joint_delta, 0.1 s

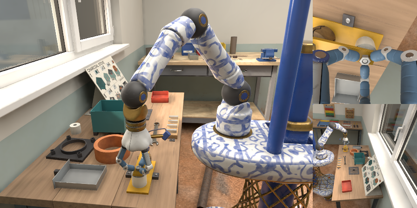R joints -25 32 24 101 -16 51 -18, 399 323 64, 0 0 -100, 27 96 0, 23, tips 0 -19 132, 17 10 132, -17 10 132. Torso joints 513. Base. Camera 251 930 523, 13 -92 -36, -99 -13 -2

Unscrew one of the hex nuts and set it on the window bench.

R447491429499548493757501t500499500i500500500m500500500 B500500500
